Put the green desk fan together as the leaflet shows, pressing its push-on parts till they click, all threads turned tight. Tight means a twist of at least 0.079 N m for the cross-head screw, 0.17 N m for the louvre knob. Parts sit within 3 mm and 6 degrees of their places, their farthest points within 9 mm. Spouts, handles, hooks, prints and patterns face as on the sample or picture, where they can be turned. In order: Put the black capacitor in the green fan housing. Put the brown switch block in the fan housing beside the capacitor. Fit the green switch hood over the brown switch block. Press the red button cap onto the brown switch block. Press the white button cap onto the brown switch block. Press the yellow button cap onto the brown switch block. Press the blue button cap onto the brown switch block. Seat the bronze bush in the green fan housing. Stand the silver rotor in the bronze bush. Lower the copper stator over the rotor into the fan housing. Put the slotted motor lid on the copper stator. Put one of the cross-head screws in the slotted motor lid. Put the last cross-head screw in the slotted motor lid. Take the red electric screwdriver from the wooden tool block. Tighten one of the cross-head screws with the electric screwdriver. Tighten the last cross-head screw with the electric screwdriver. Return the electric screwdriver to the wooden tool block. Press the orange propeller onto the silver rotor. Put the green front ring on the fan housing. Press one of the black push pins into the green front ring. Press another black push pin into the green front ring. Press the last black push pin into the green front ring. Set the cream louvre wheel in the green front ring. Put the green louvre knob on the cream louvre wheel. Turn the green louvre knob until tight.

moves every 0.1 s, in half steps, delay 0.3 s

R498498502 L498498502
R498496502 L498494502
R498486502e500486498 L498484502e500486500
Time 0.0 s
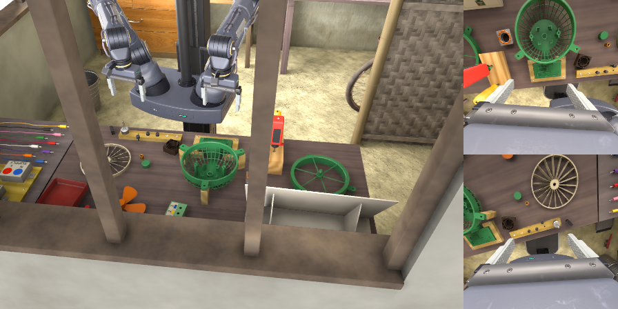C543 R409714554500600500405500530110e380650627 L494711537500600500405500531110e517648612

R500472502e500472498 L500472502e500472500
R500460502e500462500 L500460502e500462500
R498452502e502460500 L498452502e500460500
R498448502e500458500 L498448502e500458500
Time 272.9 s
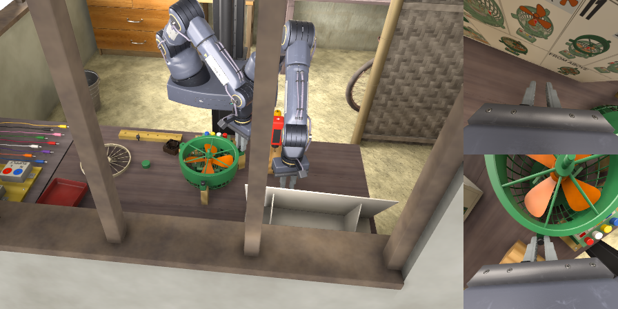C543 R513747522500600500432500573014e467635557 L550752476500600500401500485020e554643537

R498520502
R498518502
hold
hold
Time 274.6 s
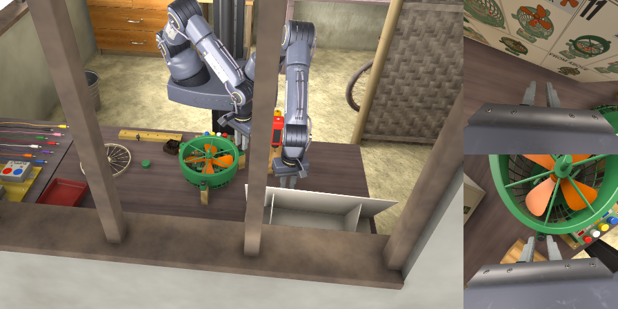C543 R513743522500600500432500573025e466634558 L551752476500600500401500485020e554643538

R415476532500482500500
R404490537500480500500
R400498538500478500500e425476522
R402504537500478500500e427482522
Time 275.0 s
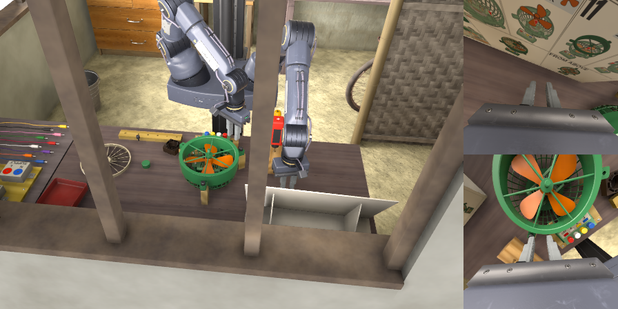C543 R503735525500600500427500569026e458627563 L550752476500600500401500485020e554643538

R400508538500480502500e432484527
R400510540500480502500
R400510540500478500500
R402510537500478500500
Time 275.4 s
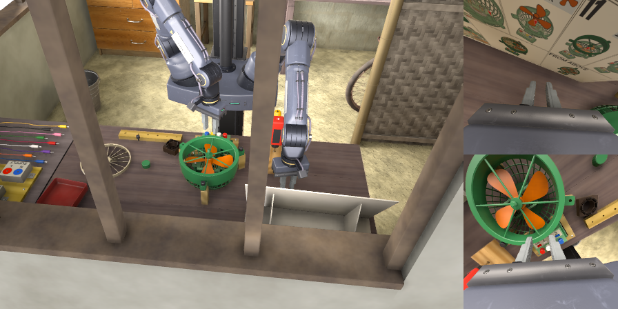C543 R482735533501600499417501556034e442621569 L550752476500600500401500485020e554643537

R402510537500480502500
R400510538500480502500
R402510537500480500500
R402510537500480500500
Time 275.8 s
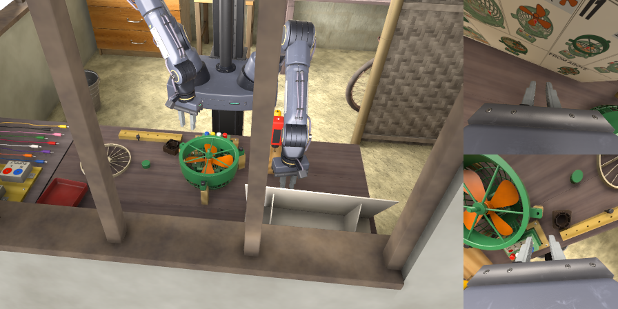C543 R458737542500600499408500540034e425617579 L550752476500600500401500485020e554643537

R404512537500478502500
R402514537500478502500
R406518536500480500500
R404524537500480500500
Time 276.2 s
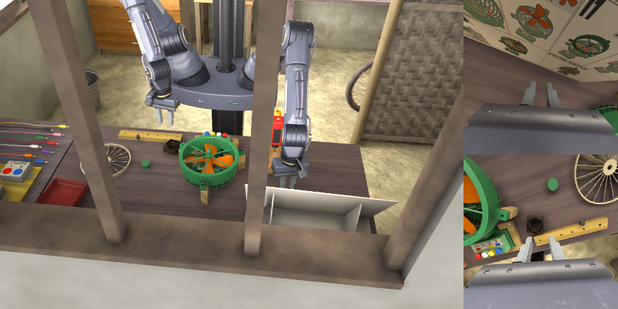C543 R439740549500600499404501527034e417616586 L550752476500600500401500485020e554643537

R411532535500480502500
R428542528500484502500
R451550519500488502500
R474544512
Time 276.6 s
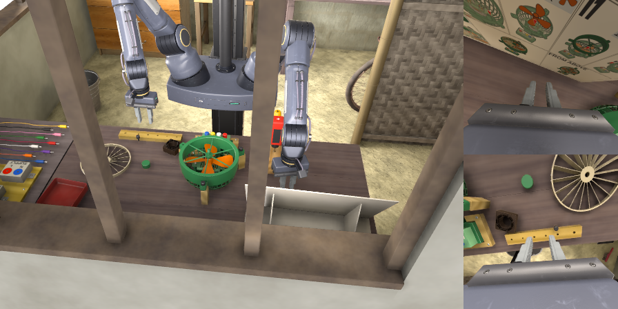C543 R418744556501600500401501512034e408617594 L550752476500600500401500485020e554643537

R493530506
R500514502500500500500
hold
hold
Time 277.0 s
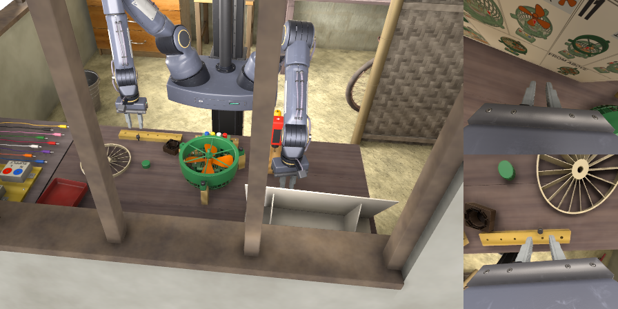C543 R409754560500600500400500505034e403622589 L550752476500600500401500485020e554643537

hold
hold
hold
R502500500
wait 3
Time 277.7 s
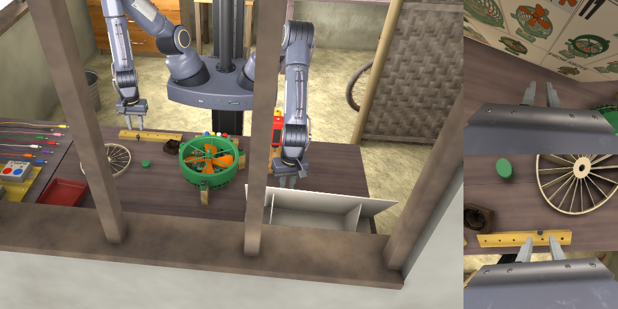C543 R409755560500600500400500505034e402623587 L550752476500600500401500485020e554643537

R502498502
hold
hold
hold
hold
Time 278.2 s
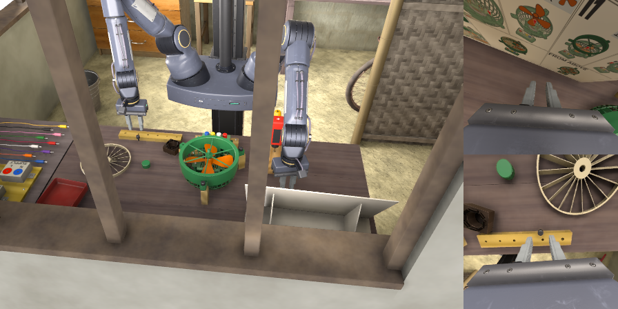C543 R409755559500600500400500505034e402624587 L550752476500600500401500485020e554643537

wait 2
R500510502
R501524504
R500536502e494526462
R500542502
R498538502
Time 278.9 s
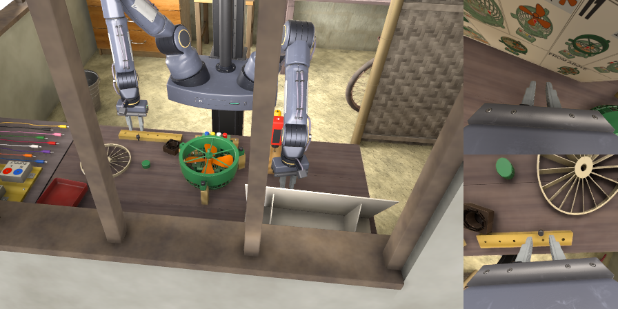C543 R409757559500600500400500505034e402624586 L550752476500600500401500485020e554643537

R500528502
hold
R502502502
hold
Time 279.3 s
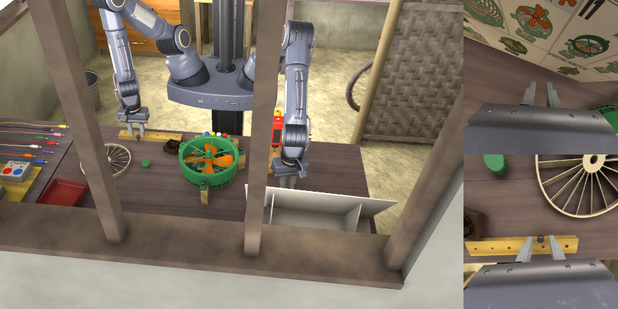C543 R409766559500600500400500505034e402631575 L550752476500600500401500485020e554643538

R500500502500500500467
hold
hold
hold
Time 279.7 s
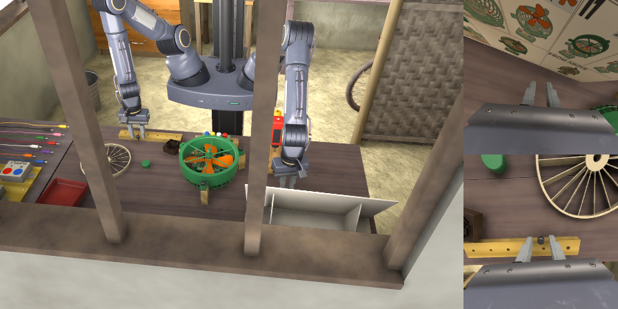C543 R409767559500600500400500505034e403631575 L550752476500600500401500485020e554643538

hold
hold
hold
hold
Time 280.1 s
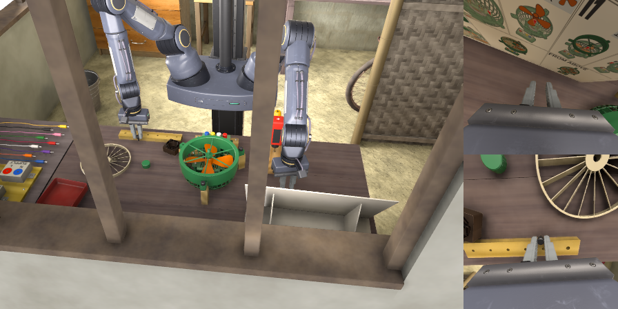C543 R409767559500600500400500505014e403631575 L550752476500600500401500485020e554643538

R500484502
R500468502
R501446504
R504436501
R517448492500496500500
R531464483500490500500
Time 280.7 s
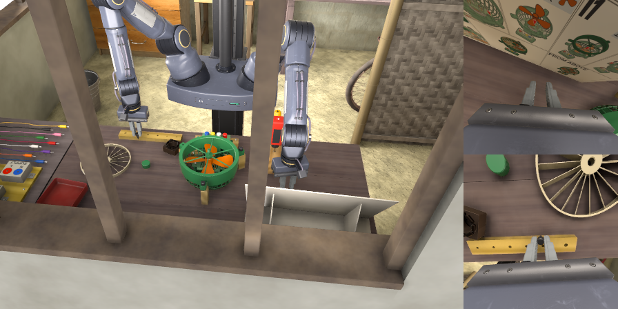C543 R409762559500600500400500505014e402629579 L550752476500600500401500485020e554643538

R551464469500482500500
R565458462500476500500
R574450456500472500500
R580446452500472500500
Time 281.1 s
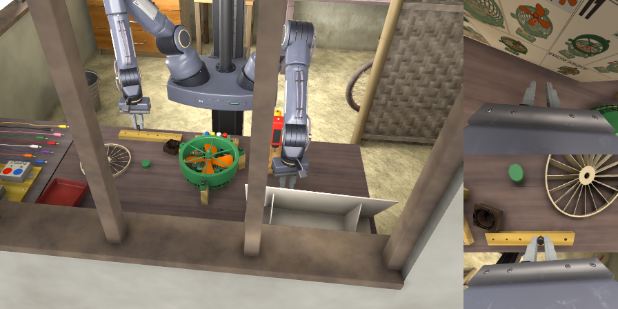C543 R415750555500600500400500498014e405621589 L550752476500600500401500485020e554643537

R580446452500472500500
R580448452500472498500
R580448452500472498500
R578448453500472500500
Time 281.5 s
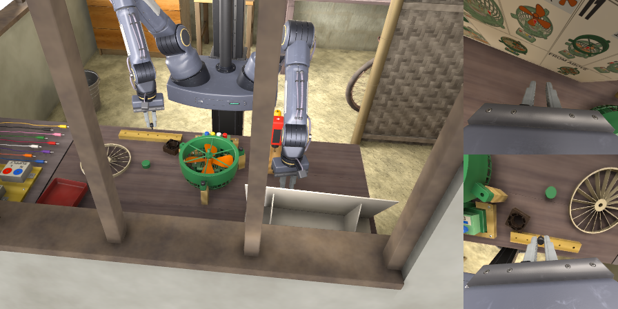C543 R430741547499600500402499480014e409619589 L550752476500600500401500485020e554643537

R576452453500472500500
R573464458500474500500
R556494468498480498500e513518456
R542524477498484498500
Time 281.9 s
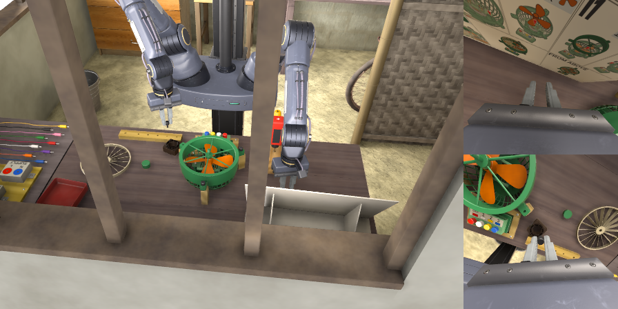C543 R447729536500600500409500459014e414618585 L550752476500600500401500485020e554643537

R524554487
R509568494500496500500
R500558500
R498534502
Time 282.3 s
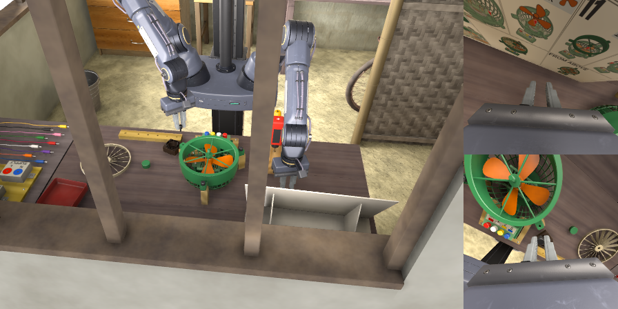C543 R458730529500600500415500447014e417621577 L550752476500600500401500485020e554643537

R501516504
hold
hold
hold
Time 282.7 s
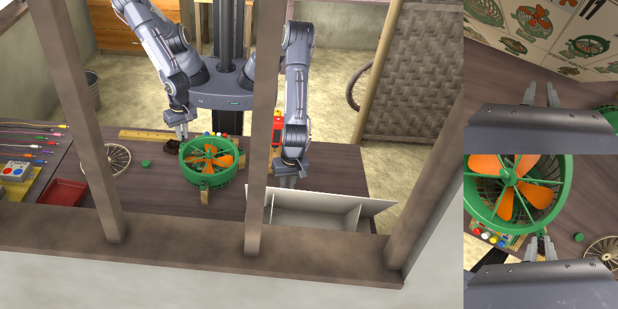C543 R459741529500600500416500446014e420627568 L550752476500600500401500485020e554643537

R498498502
hold
R497498503
hold
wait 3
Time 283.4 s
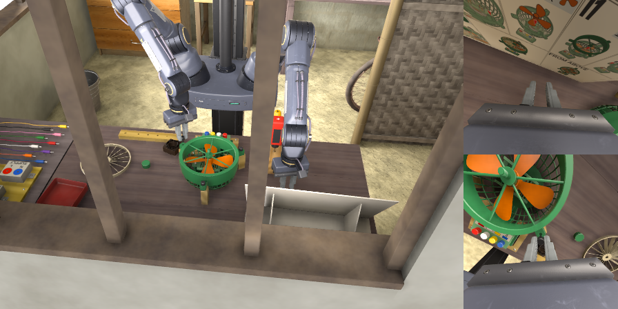C543 R458741529500600500416500446014e420627568 L550752476500600500401500485020e554643537

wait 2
R500500502
R500504502
R500506502
R500508502
R500510502
R500510502
R500508502
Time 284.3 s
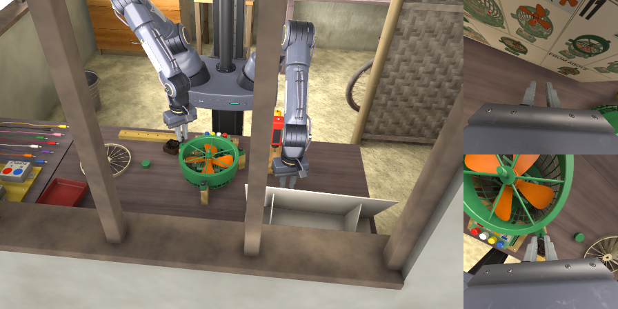C543 R458742529500600500416500446014e420627567 L550752476500600500401500485020e554643537

R500508502
R498510502
R498510502
R498510502
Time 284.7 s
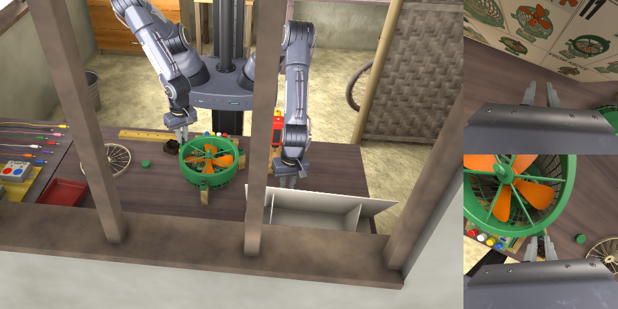C543 R459744529500600500416500446014e420628566 L550752476500600500401500485020e554643537

R499512504
R499514504
R499514504
R499516504
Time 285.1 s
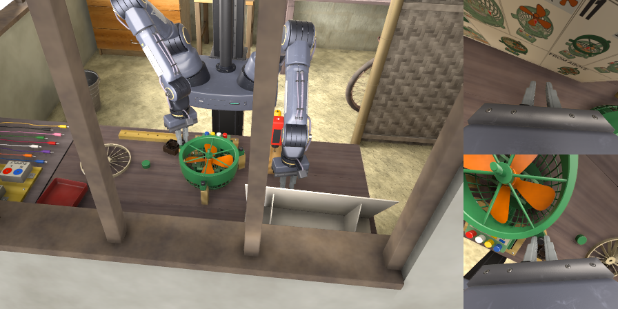C543 R459746528500600499416500446014e421629565 L550752476500600500401500485020e554643537

R499520504
R499520504
R499518504
R499518504
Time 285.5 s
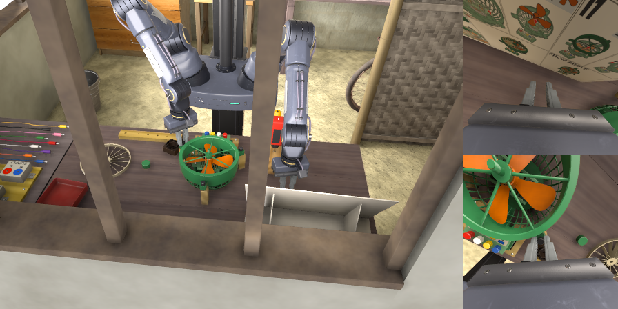C543 R459748528500600499416500446014e421630564 L550752476500600500401500485020e554643537

hold
R500498502
hold
hold
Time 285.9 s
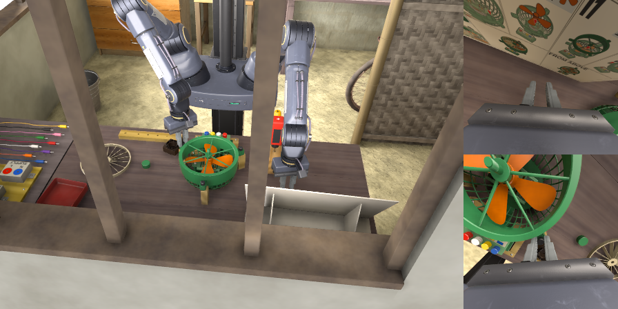C543 R458749529500600499416500446014e421630563 L550752476500600500401500485020e554643537

hold
hold
hold
R501500504500500500511
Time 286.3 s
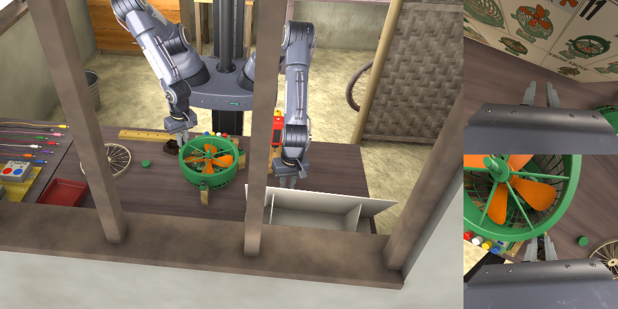C543 R458748528500600500416500446014e421630564 L550752476500600500401500485020e554643538

hold
hold
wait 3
R500494500
R500484502
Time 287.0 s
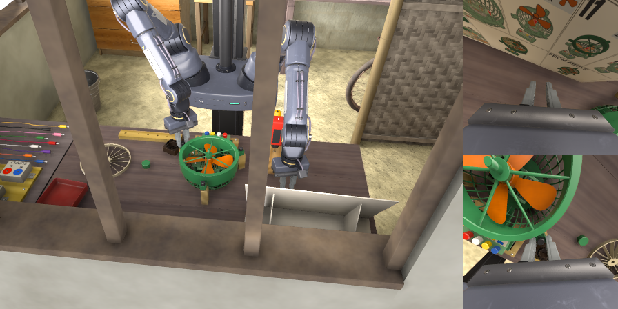C543 R459749529500600500416500446025e421630564 L550752476500600500401500485020e554643538

R498472502
R498462502
R492464502500502500500
R476474503500506500500
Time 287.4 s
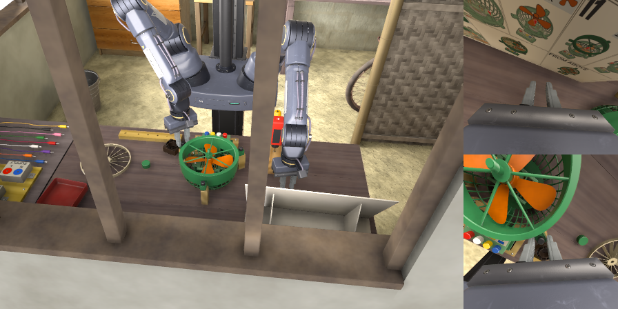C543 R459747529500600500416500446025e421629564 L550752476500600500401500485020e554643538

R451490502500514500487
R425508504500520500500
R409522503500524500500
R400530503500526500500
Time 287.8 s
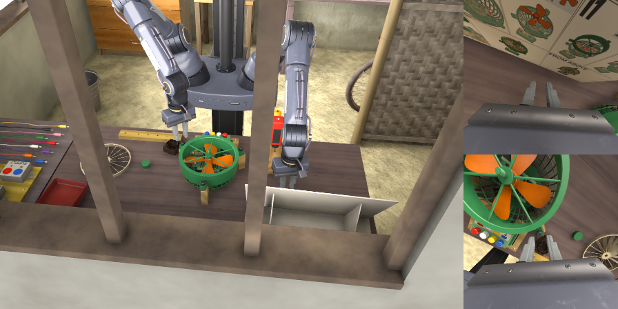C543 R456740529500600500415500448025e419626570 L550752476500600500401500485020e554643537

R396532504500528500500
R399534505498528500500
R396540504498528502500
R400542503500526502500
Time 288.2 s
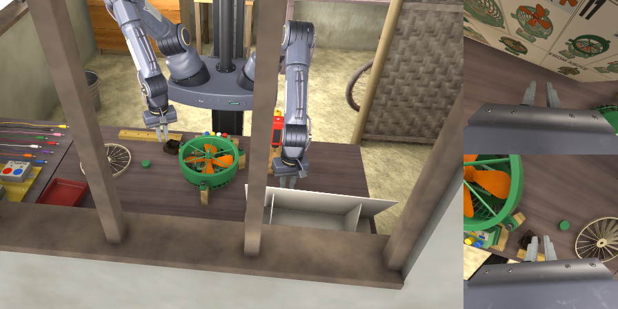C543 R438744529500600500407500463012e411626573 L550752476500600500401500485020e554643537

R415542504500522500500
R435542504500518500500
R460538502500512500500e477530487
R482532502e485526485
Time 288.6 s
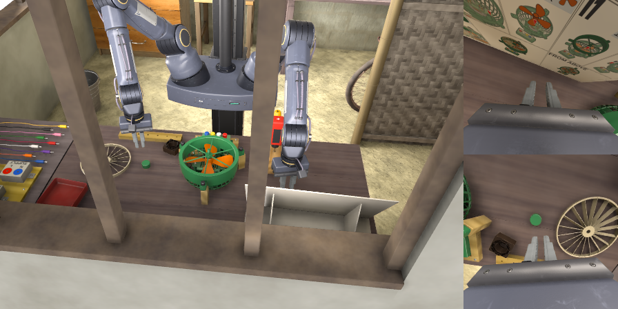C543 R416753529500600500401500483012e403631574 L550752476500600500401500485020e554643537

R497520503e495516487
R502508502e500506492
Re501502496
hold
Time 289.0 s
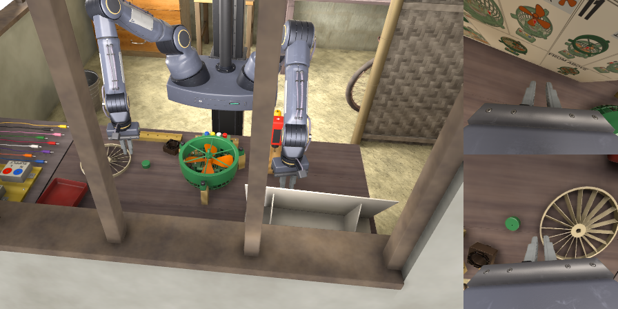C543 R406761530501600500400501493012e398637572 L550751476500600500401500485020e554643537

R500498502
hold
hold
hold
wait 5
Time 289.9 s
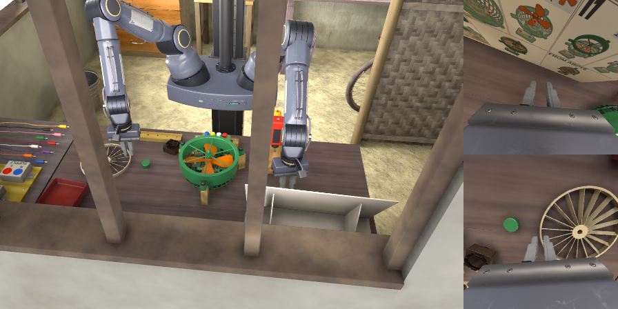C543 R406763530500600500400500492012e398638571 L550752476500600500401500485020e554643537

R502498502
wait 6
R500502502
R500506502
R500510502498498502500
R500510502
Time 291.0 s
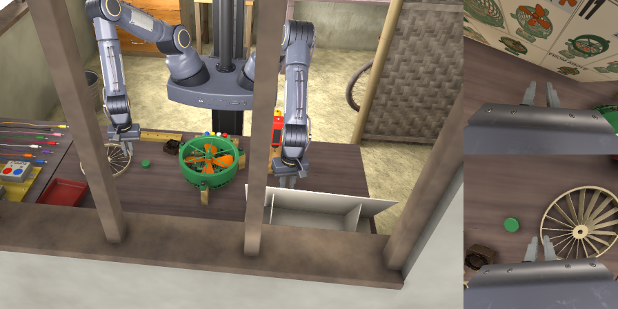C543 R406763530500600500400500492012e398637571 L550752476500600500401500485020e554643537

R502510502500498500500
R500510502
R500510502
R500508502
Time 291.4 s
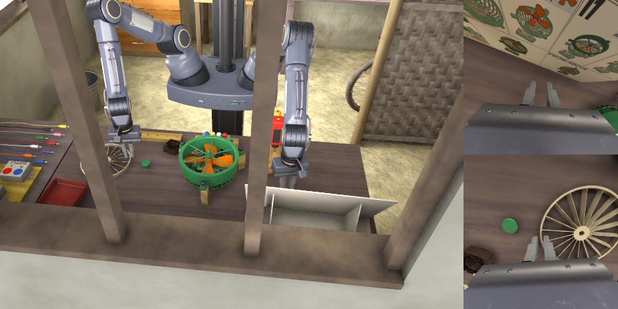C543 R406765530499600500400499492012e399638570 L550752476500600500401500485020e554643537

R500508502
R500508502
R500510502
R500510502
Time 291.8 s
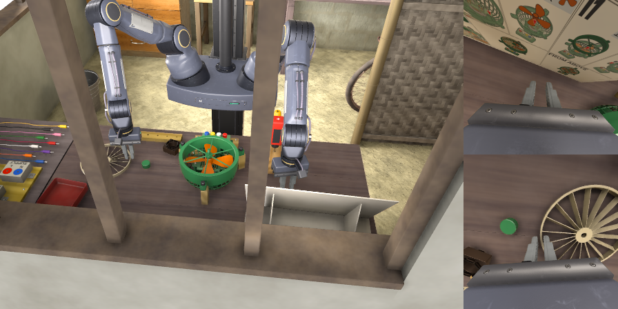C543 R406767530500600500400500491012e398640568 L550752476500600500401500485020e554643537

R500508502
R500506502
R500504502
hold
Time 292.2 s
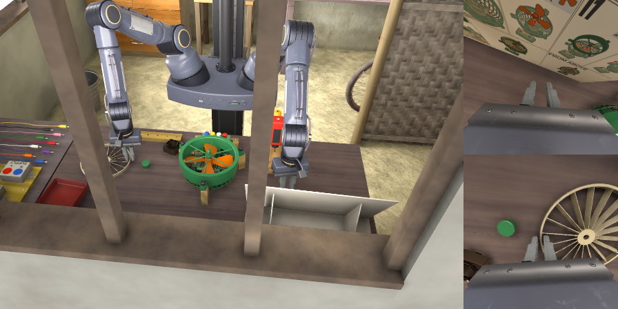C543 R406770530500600500400500491012e398642567 L550752476500600500401500485020e554643537

hold
R502498502500500500489
hold
hold
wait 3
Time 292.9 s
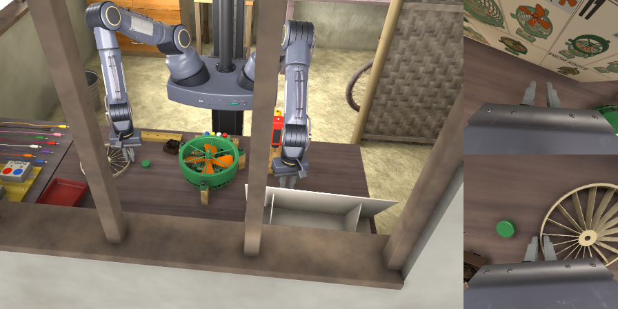C543 R406770530500600500400500491012e398643566 L550752476500600500401500485020e554643537

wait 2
R500492502
R500480502
R504462501
R512446499
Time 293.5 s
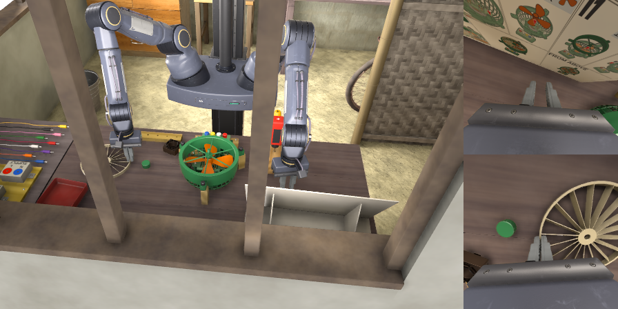C543 R406770530500600500400500491003e398643566 L550752476500600500401500485020e554643537

R534428495
R555422490
R575426488
R589438485e536470507
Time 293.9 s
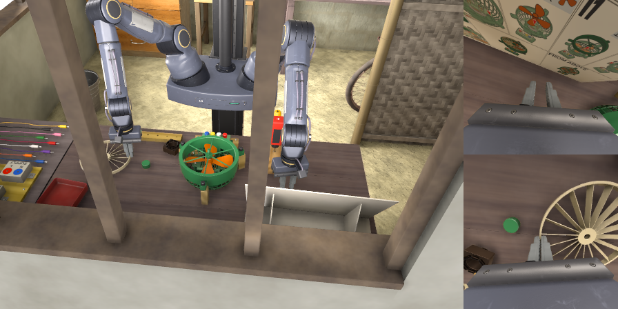C543 R407763530500600500400500491002e399637570 L550752476500600500401500485020e554643537

R597450484500502500500
R596458482
R602462480
R605466482
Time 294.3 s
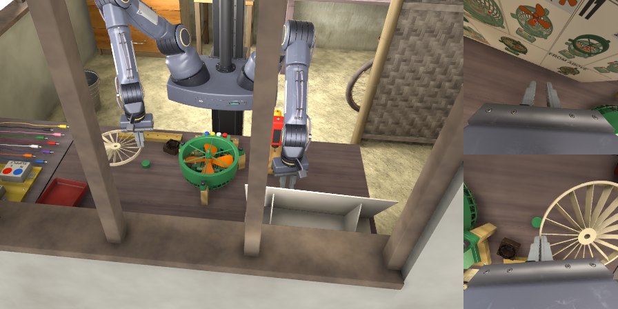C543 R422748527500600500400500491002e407628574 L550752476500600500401500485020e554643537

R601468485
R603468482500502500500
R605468482
R606470481
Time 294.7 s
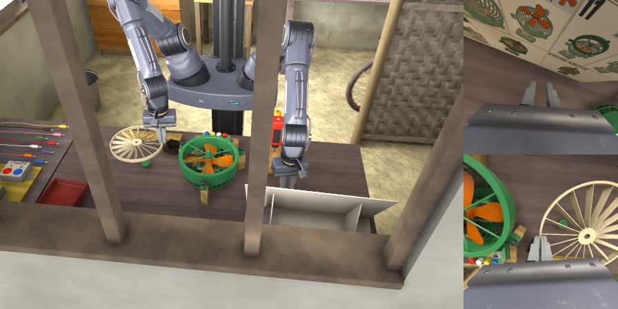C543 R444740523500600500400500492002e417625571 L550752476500600500401500485020e554643537

R601470483
R605468482498502498500e552512475
R601472483
R603476482
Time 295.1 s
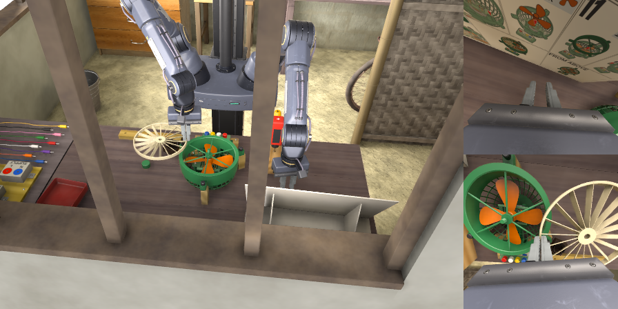C543 R466733519499600500400499493002e428625566 L550752476500600500401500485020e554643537

R605482482500500500500
R599492483
R577512486
R551528491
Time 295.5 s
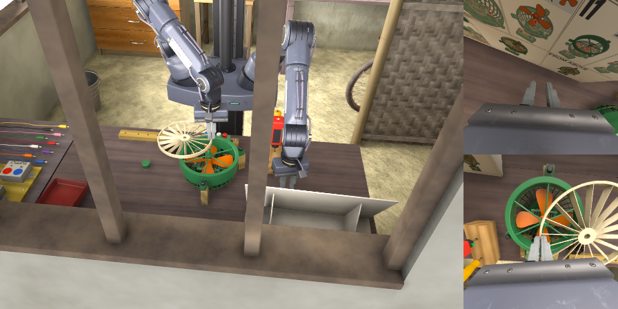C543 R489727514500600500400500494002e441628561 L550752476500600500401500485020e554643538

R524532497
R506528501
R498516500
R497504503500502500500
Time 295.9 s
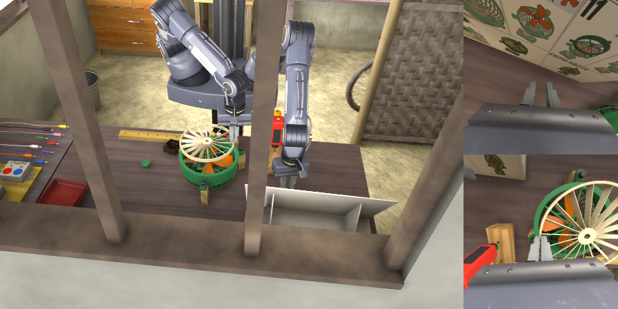C543 R506730511500600500400500494002e454634556 L551752476500600500401500485020e554643538

hold
hold
hold
hold
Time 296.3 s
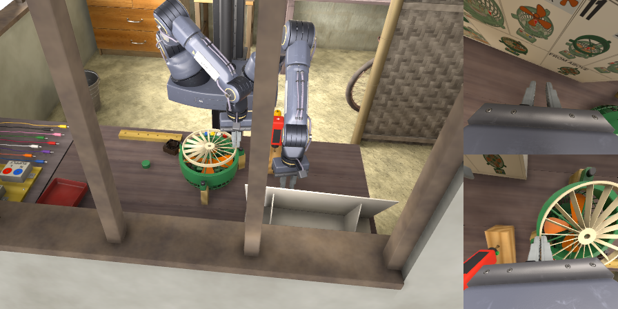C543 R507734511500600500400500495002e455636554 L550752476500600500401500485020e554643538

R497498503
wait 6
R498500500
R498502498500504500500
R495506497500508500500
R495506497498510500500
